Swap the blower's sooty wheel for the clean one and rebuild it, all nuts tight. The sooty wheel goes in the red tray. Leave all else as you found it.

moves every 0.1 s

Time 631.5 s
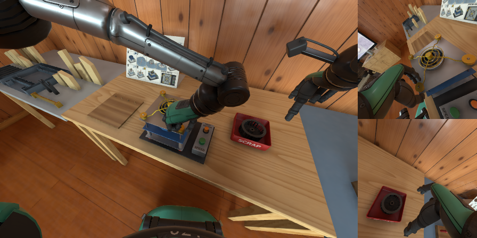C549 R591562323500600500561500579096t515488623i523606624m506606626r490540566l478539560e632527240 L504579314500600500594500465033t515477624i524430625m507429625r490460566l479461560e452497300 E504541

hold
Lt500498500i500502500m500501500
Lt500496500i500504500m500504500
L500499500500501500500t500496500i500504500
Lt500496500i500505500m500504500
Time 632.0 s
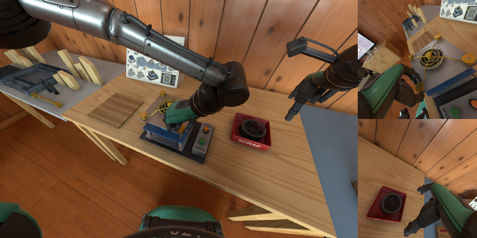C549 R591562323500600500561500579096t515488623i523606624m506606626r490540566l478539560e632527240 L504579314500600500594500465026t515474624i524433625m507432625r490460566l479461560e451497300 E504541

L500500500500501500500t500496500i500505500m500504500
L500500500500503500500i500505500m500504500
L500500499500509500500t500501500i500501500m500504500
L500500499500518500500t500499500i500501500m499500500
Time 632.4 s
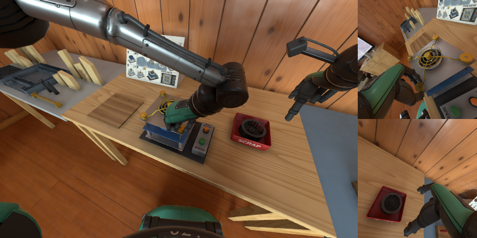C549 R591562323500600500561500579096t515488623i523606624m506606626r490540566l478539560e632527240 L504579314500600500591500459022t515473624i524436626m507436625r490460566l479461560e451497300 E504541

L500500500500534501500t500492498i499504499m500502499r500499499l500500499
L500499500500547501500t501486497i499508498m500505498r500500497l500500497e473489493
L500499500501553500500l501500497
L500499500501555500500t501487496i499508497m500506498r500500497
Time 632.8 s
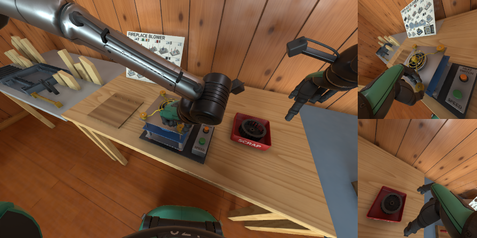C549 R591562323500600500561500579096t515488623i523606624m506606626r490540566l478539560e632527240 L504579314500600500549500413019t515471624i524436626m506437625r490460564l479461557e440494297 E504541

L499499500501555500500t501485495i499509497r500500497l501499497e447502488
L499499500500555500500m499506497r500500497
L500499500500555501500t502484495r500500497l500500498e445511482
L500499500501554500500r500500497l500500498
